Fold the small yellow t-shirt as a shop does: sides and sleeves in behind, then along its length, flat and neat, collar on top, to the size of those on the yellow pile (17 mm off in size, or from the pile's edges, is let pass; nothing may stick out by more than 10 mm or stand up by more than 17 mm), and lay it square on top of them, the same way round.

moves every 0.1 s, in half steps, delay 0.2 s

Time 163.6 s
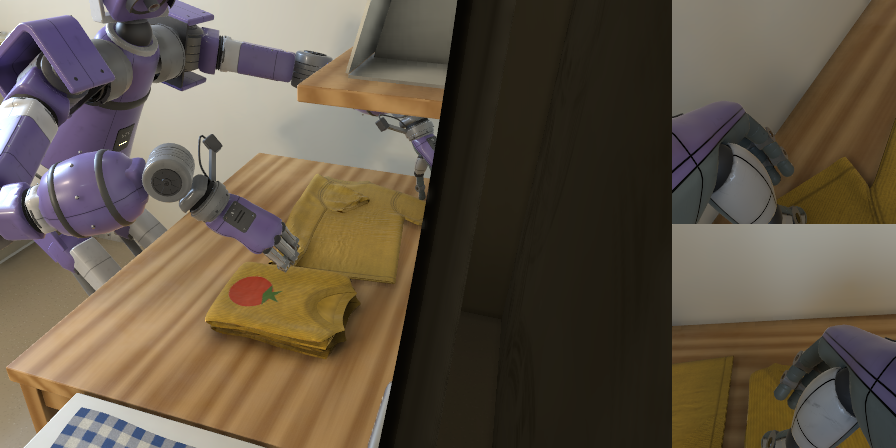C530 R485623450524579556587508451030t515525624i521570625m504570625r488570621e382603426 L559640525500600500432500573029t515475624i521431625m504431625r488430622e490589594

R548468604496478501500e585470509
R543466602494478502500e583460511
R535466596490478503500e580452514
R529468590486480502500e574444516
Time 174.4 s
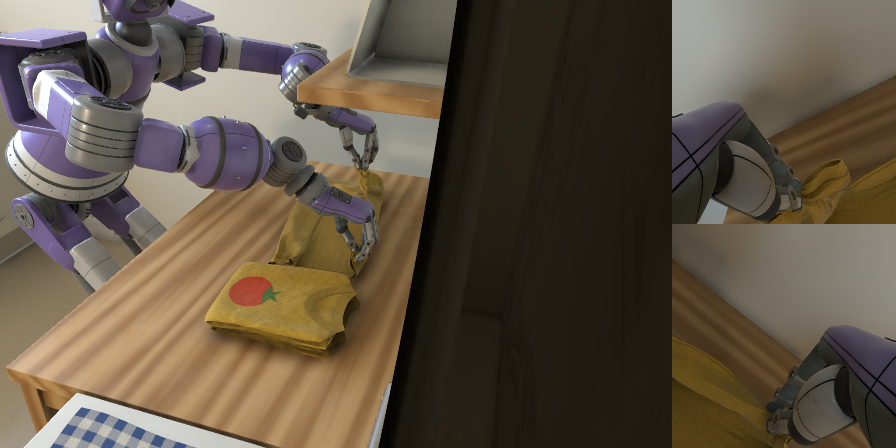C530 R517639467523597496596477483000t516539625i522552626m504548626r488547621e420575435 L519625535523597500403523499000t517461625i522450626m507451626r488454622e486590610

R492508502501500496500 L468524506503480495500
R492506502501500496500 L472526505503484495500e504510473
R494508502498500494500 L475530502501486496500e509486476
R494510502498500494500 L480528502501488496500e512464473
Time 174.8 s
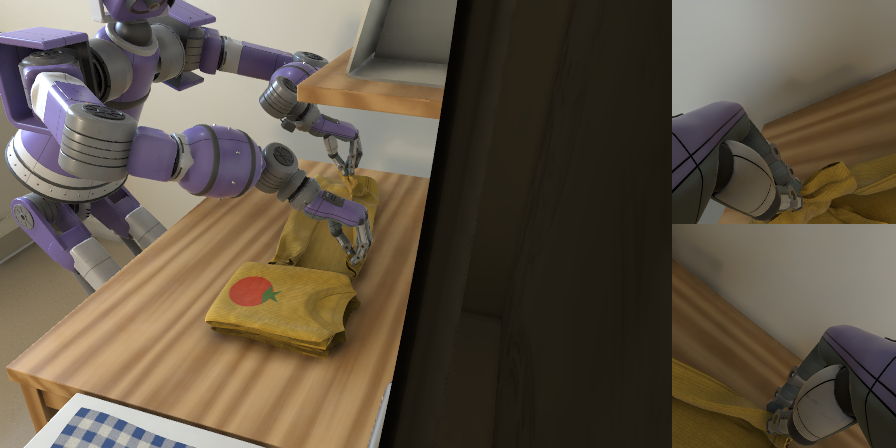C530 R515641467526596496595473483000t516539625i522552626m504548626r488547621e419577434 L512630536527596504405527484000t517461625i522450626m507451626r488454622e487594604

R494508500 L484526503503490497500e512460473
R496510499499500496500 L486526502501490497500e510468472
R496510501 L490526501501492497500e507482477
R498508501501500496500 L492526502501494497500e504492480
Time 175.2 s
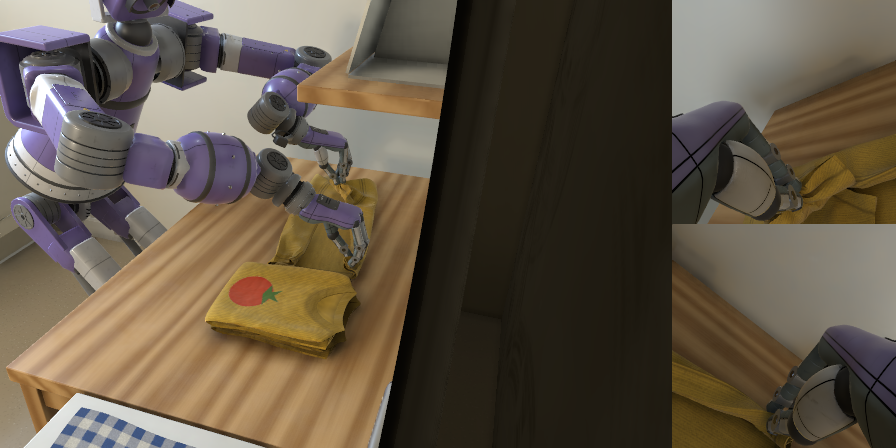C530 R514642467530595495594470483000t516539625i522552626m504548626r488547621e417580433 L508636537530595508408531476000t517461625i522450626m507451626r488454622e489587599

R498506501501500496500 L494522502501496497500e502500487
R498506501 L496520501501498497500e501502489
R500506500499500498500 L498518501e499506492
R500506500499500496500 L500516500501500497500e500506494
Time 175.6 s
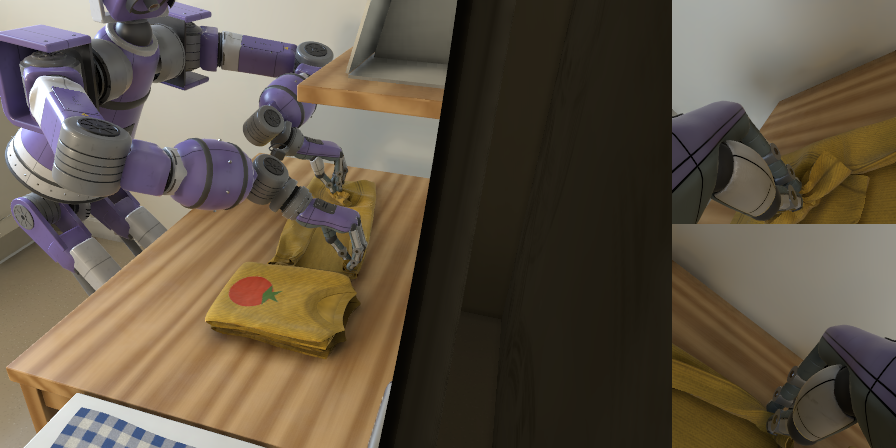C530 R513644468532594494593467484000t516539625i522552626m504548626r488547621e416582433 L506641538532594509410533473000t517461625i522450626m507451626r488454622e490586595

hold
L499502498
hold
hold
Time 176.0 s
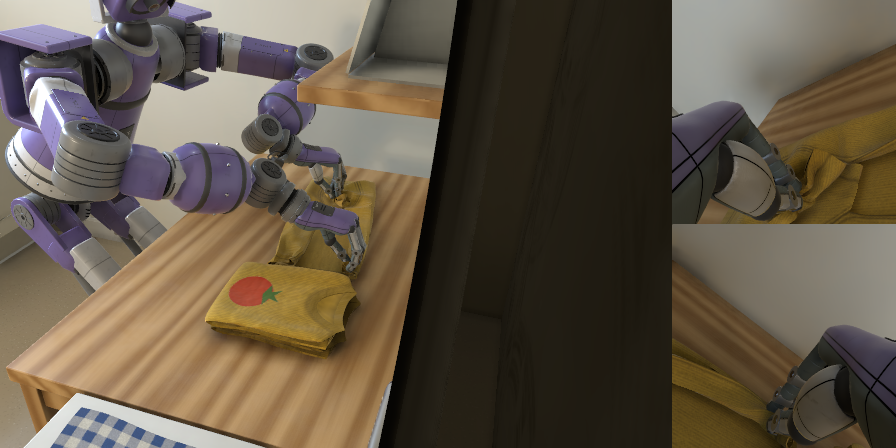C530 R513645468534594494592465484000t516539625i522552626m504548626r488547621e416583433 L506643538533594510410535473000t517461625i522450626m507451626r488454622e490587594

L503500501499502503500
L506498504499506503500
L509496508499512504500
L511496509498516507500
L511496509497516505500
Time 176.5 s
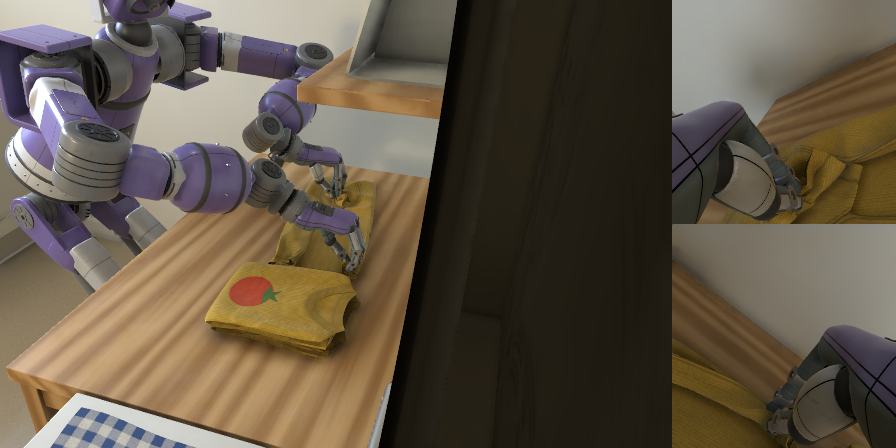C530 R513645468534594494592465484000t516539625i522552626m504548626r488547621e416583433 L507643538532594509409533476000t517461625i522450626m507451626r488454622e490585597

L511496507499516503500
L511498507501514502500
L508500506501512502500
L508502506500512500500
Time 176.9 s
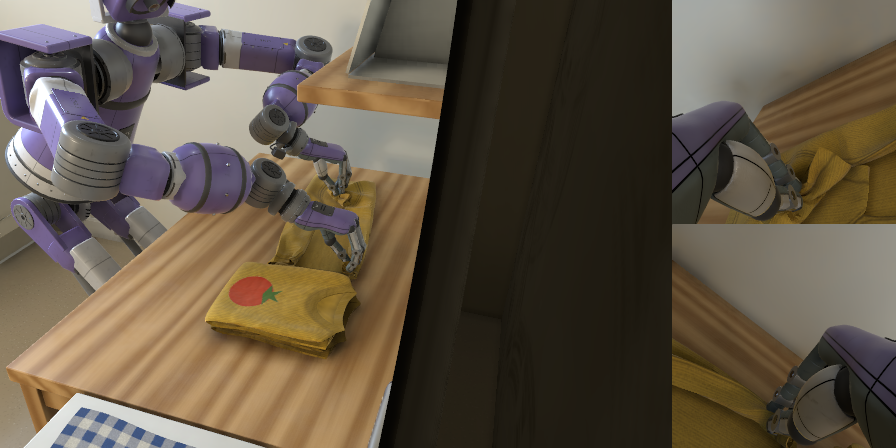C530 R513645468534594494592465484000t516539625i522552626m504548626r488547621e416583433 L509642540530595504406530486000t517461625i522450626m507451626r488454622e489583605

L508504506500512500500
L506504506500512500500
L506504504498510501500
L506504504498508501500
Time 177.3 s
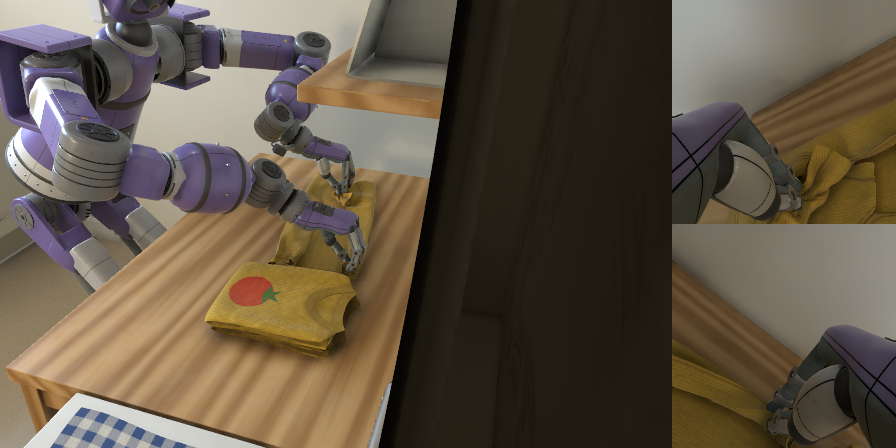C530 R513645468534594494592465484000t516539625i522552626m504548626r488547621e416583433 L511643541529596502405529495000t517461625i522450626m507451626r488454622e488582610

L503502503500506500500
L503502501e500492500
hold
hold
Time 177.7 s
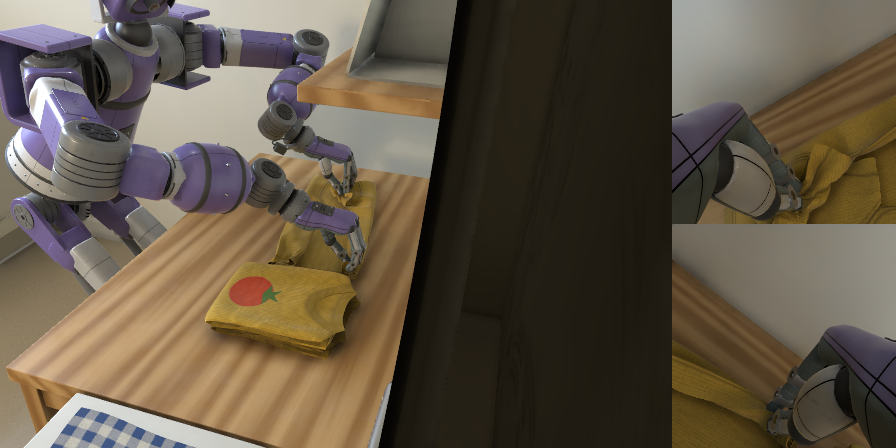C530 R513645468534594494592465484000t516539625i522552626m504548626r488547621e416583433 L511643542529596500404529500000t517461625i522450626m507451626r488454622e487581612

hold
R502498499501500502500 L502494499
L506486500501502502500
R502496499501500502500 L513478500499504504500
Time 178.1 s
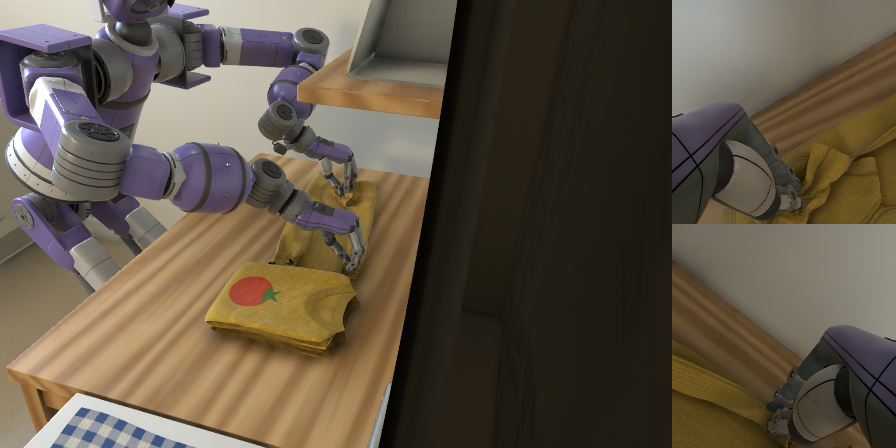C530 R513645467534594494593466484000t516539625i522552626m504548626r488547621e416583433 L512643541529596500404529500000t517461625i522450626m507451626r488454622e487580612

R504492501501500504500 L518472498499506504500
R506490500500500506500 L522468497500508506500
R506490498500500506500 L527464498500508506500
R504490499502500506500 L527468498500508506500
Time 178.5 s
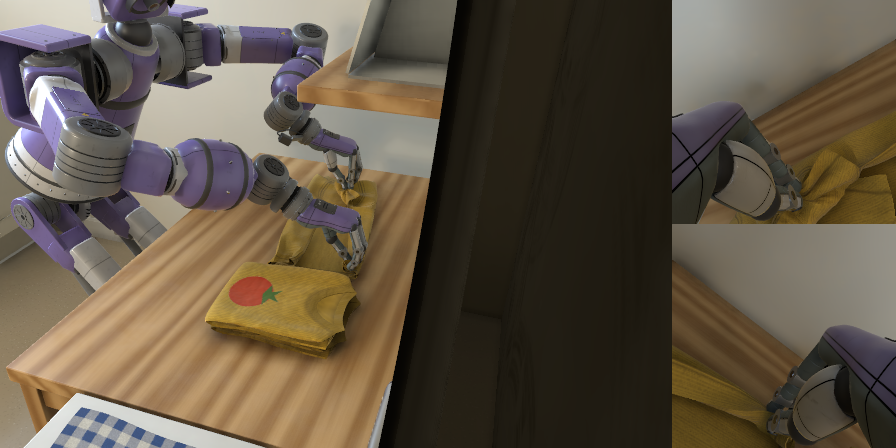C530 R514643467531595494594469484000t516539625i522552626m504548626r488547621e417581433 L515637541526597498403526505000t517461625i522450626m507451626r488454622e486577616

R506490498502500506500e510478505 L528470495500510506500
R508492499502500506500 L532476494502512506500
R508490499500500506500 L536482493502514506500
R508492499501500508500 L542486493500516506500e496482508
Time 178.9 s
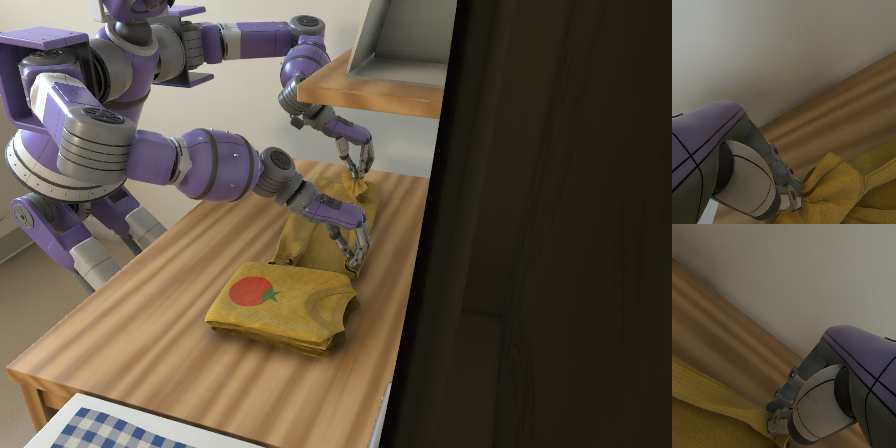C530 R515641467527596496595473483000t516539625i522552626m504548626r488547621e419577434 L521631540521598497403521512000t516461625i522450626m507451626r488454622e485573619

R510492499502500508500 L544486492500518506500
R512494498502500506500 L543488490502518506500
R512494498500500506500 L541492489502518506500
R510500499500500506500 L538498488501520504500
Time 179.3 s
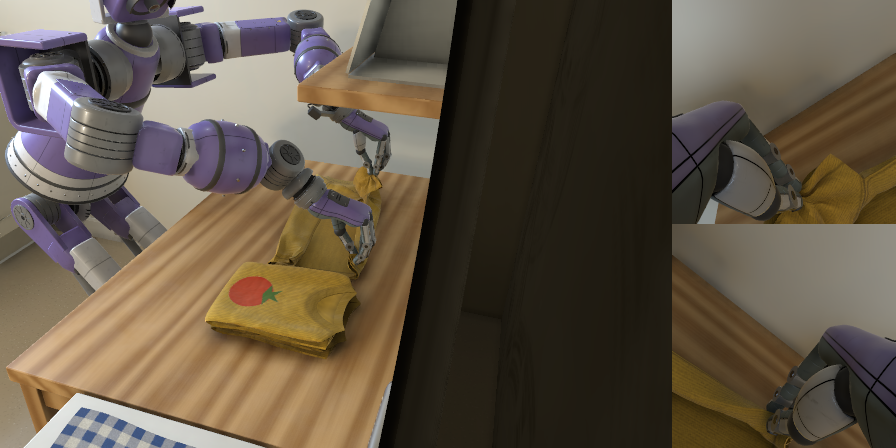C530 R517640467521598496596478483000t516539625i522552626m504548626r488547621e422574436 L530628538516599496404516525000t516461625i522450626m507451626r488454622e484570619

R511500496502500506500 L538504488502522506500
R511500496502500506500 L536512488502522506500
R512502498501498508500 L536514488502524506500
R512502498501500508500 L537516490502524506500e507494481
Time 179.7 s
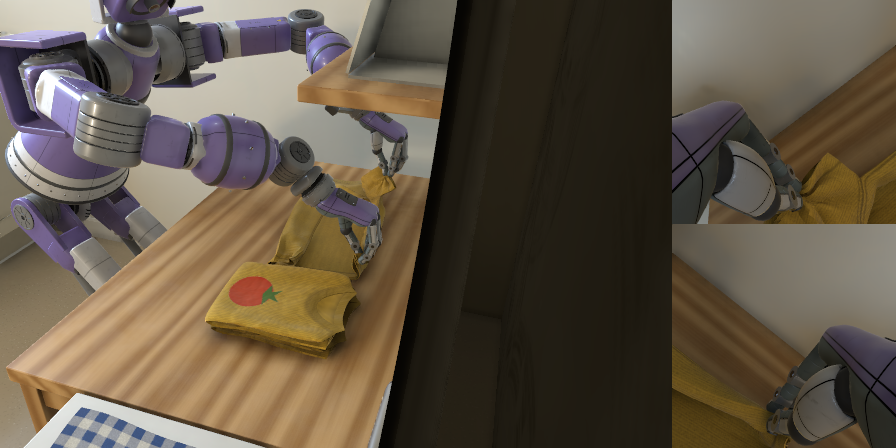C530 R520640467517599497597483483000t516539625i522552626m504548626r488547621e424573438 L538629536510599496409511540000t516461625i522450626m507451626r488454622e485570618

R510502499502500506500 L535516491502522506500e508496479
R510504497501500504500 L530514490501520504500
R508504498501500504500 L523516493503518503500
R506498500 L517510495503512501500
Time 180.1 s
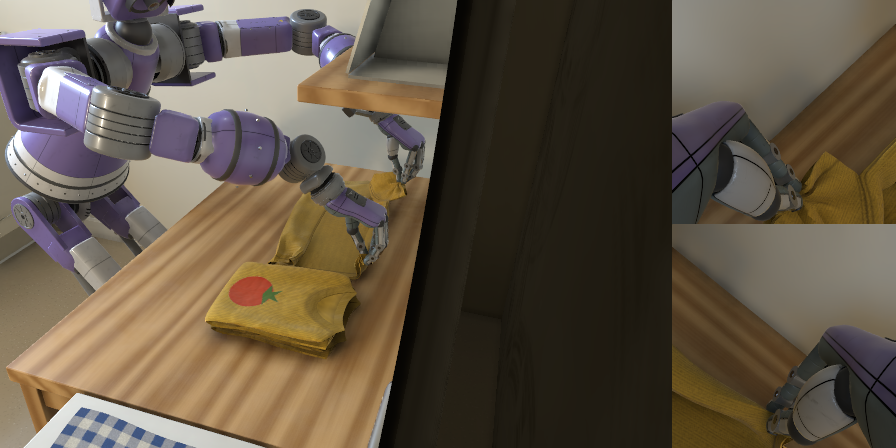C530 R522641466512599498598488483000t516539625i522552626m504548626r488547621e427572440 L546633533505600496417507555000t516461625i522450626m507451626r488454622e487570613

R504500499499500503500 L511508496501508502500
hold
R500500500
hold
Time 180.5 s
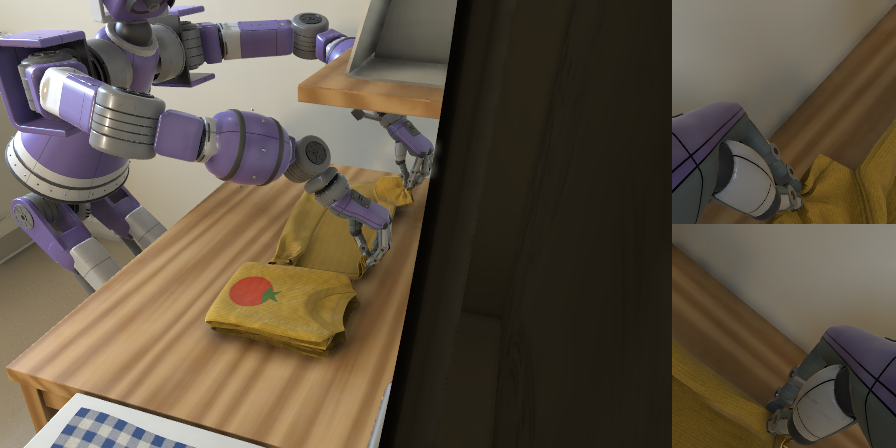C530 R523641466510599498598490483000t516539625i522552626m504548626r488547621e428571441 L549634533504600496421505561000t516461625i522450626m507450626r488454622e488571611

hold
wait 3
L502502499502502499500
R502502499501500502500 L503504497
R504502499 L507508496501504502500
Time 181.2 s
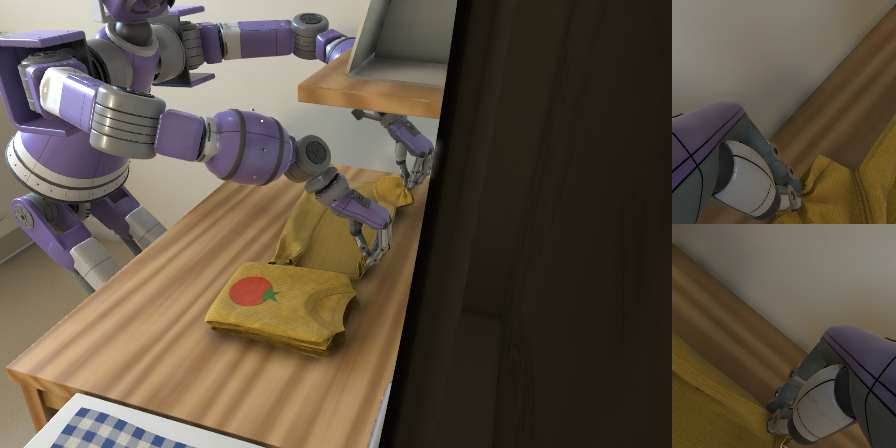C530 R522641466510599498598490483000t516539625i522552626m504548626r488547621e428571441 L549634533504600497421505561000t516461625i522450626m507450626r488454622e488571611

R504502501 L511508494501506502500
R504502501501500502500 L514510491501508502500
R504504499 L513512489501508502500
R506504498501500502500 L515514489503508501500
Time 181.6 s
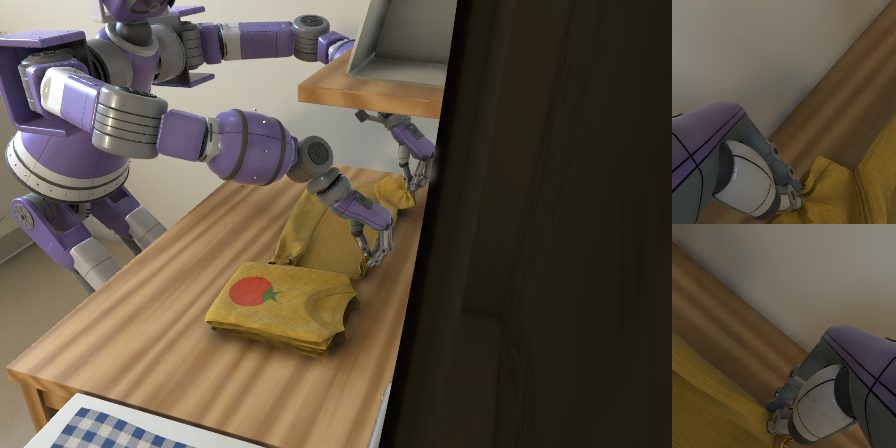C530 R523641466509600498598491483000t516539625i522552626m504548626r488547621e429572442 L551636531503600497423504564000t516461625i522450626m507450626r488454622e489572608

R506504498501500504500 L517514488503510501500
R506502498 L515514489503510501500
R504504501501500502500 L517512493503508501500
R504504501501500502500 L514510491501508502500
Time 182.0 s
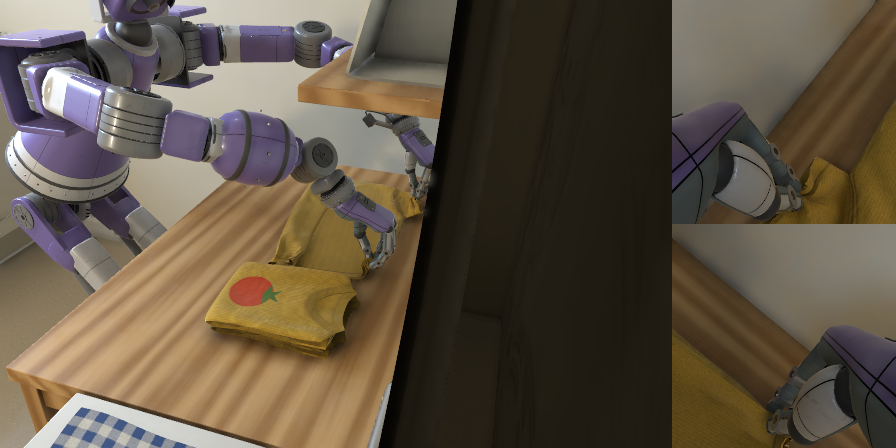C530 R524642466507600499598493483000t516539625i522552626m504548626r488547621e430572443 L554639529501600499428502569000t516461625i522450626m507450626r488454622e490575603

L512508492501506502500
R502500499501500502500 L509508495500504500500
R501500497 L506504498500502500500
L501502497500502500500
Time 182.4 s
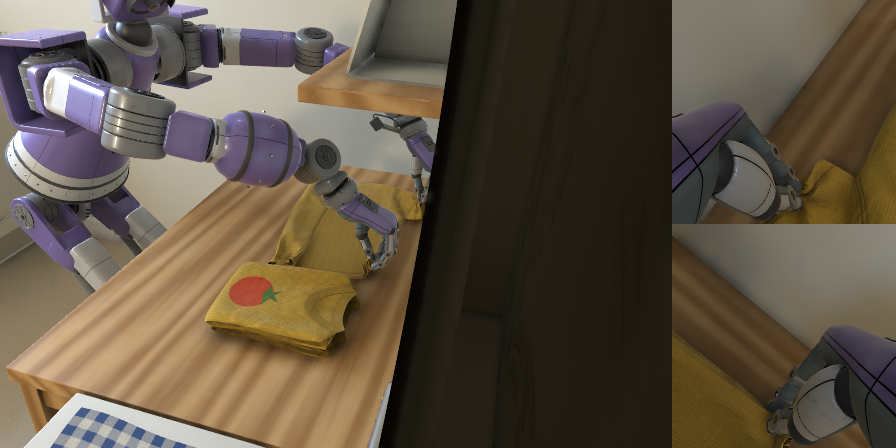C530 R525643466505600499598495483000t516539625i522552626m504548626r488547621e431572444 L557641528500600500431500573000t516461625i522450626m507450626r488454622e490578598

hold
hold
hold
L497496503500498500500
R498498501 L494490506500496500500
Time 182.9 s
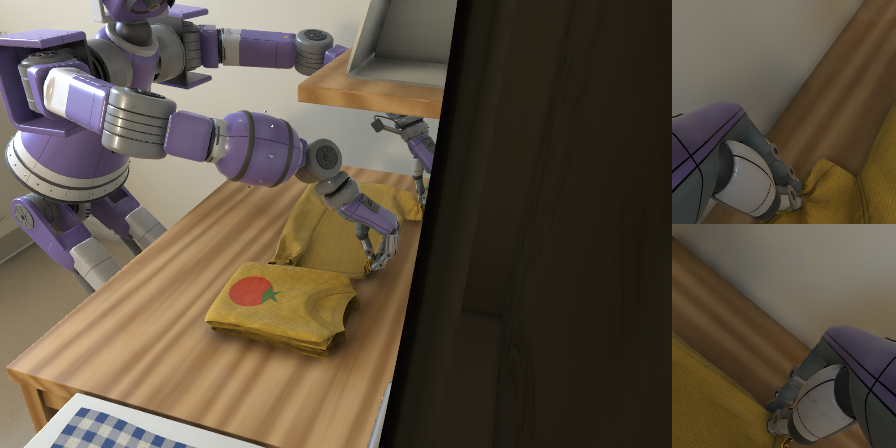C530 R525643465505600499598495483000t516539625i522552626m504548626r488547621e431573444 L557641527500600500432500573000t516461625i522450626m507450626r488454622e491578598

R496494501499500498500e497492497 L486482509499494498500
R494492502499500496500e494488496 L480478511497492497500e494472533
R494492502499500496500 L475476514497490497500
R492492502499500496500 L473474515497490497500
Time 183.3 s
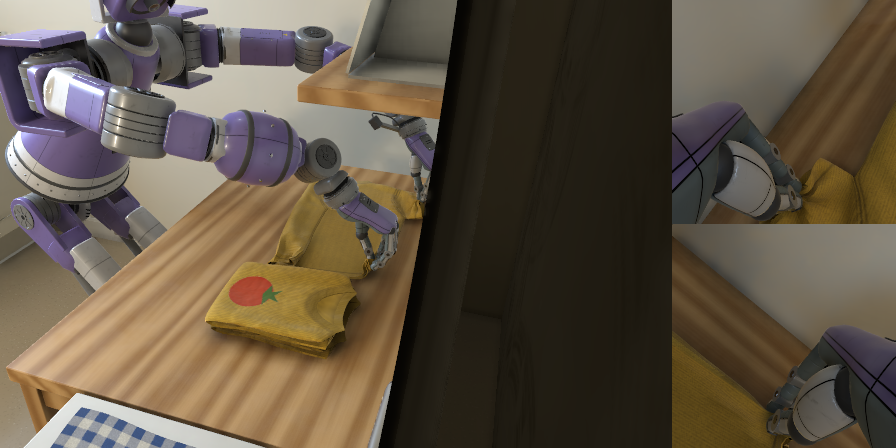C530 R525642465506600499598494483000t516539625i522552626m504548626r488547621e431571443 L555639529501600499430501571000t516461625i522450626m507450626r488454622e490574603

R492494502499500496500 L469476514497488497500
R492494502499500496500 L471480514497488497500
R492494502499500496500 L469484514497486497500
R494494502501500496500 L467486515497484497500
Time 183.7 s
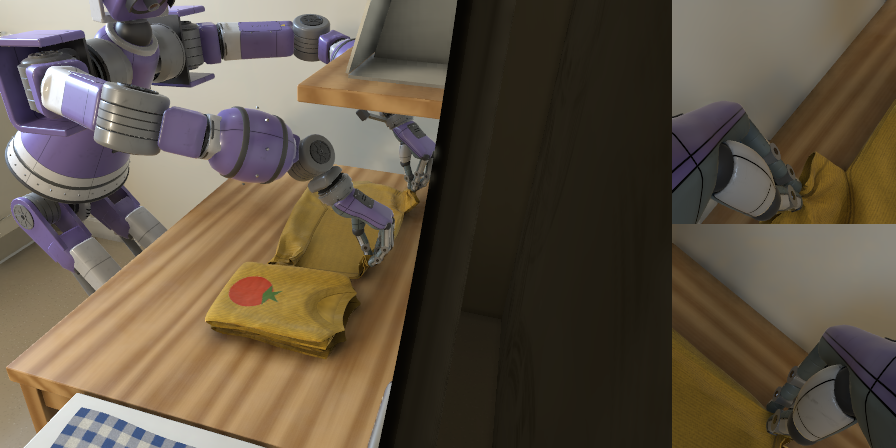C530 R523640466509600498598491483000t516539625i522552626m504548626r488547621e429570442 L549633531504600497424506565000t516461625i522450626m507451626r488454622e488570611

R492496502501500496500 L463490516497480497500
R490498503498500494500 L463490514497478497500e488492529
R490498503498498494500 L461490515497476497500e490494522
R490496503498500494500 L457492516499474496500e490498522
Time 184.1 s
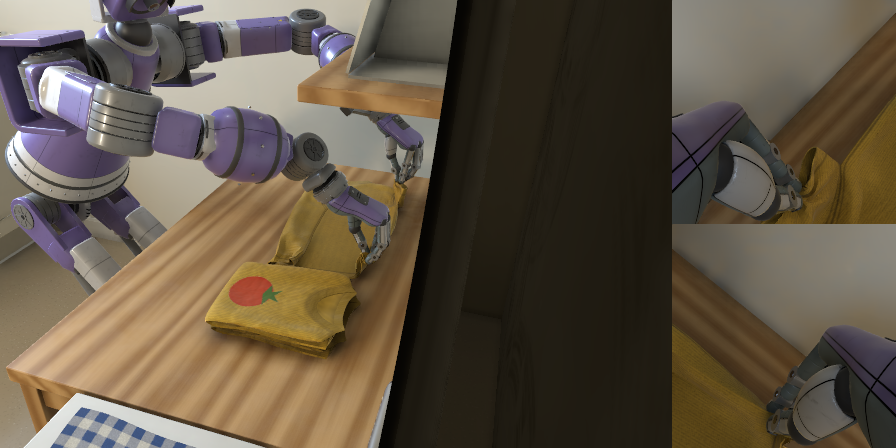C530 R522639466512599498598487483000t516539625i522552626m504548626r488547621e427571440 L541631535508600495416510554000t516461625i522450626m507451626r488454622e485568618

R492496501500500494500 L460494513498476494500e493500517
R490502501501500496500 L462498512498478494500e496502508
R488502502499500496500 L462502512499478496500e497504509
R490500503498500494500 L465504509499480496500e499506504
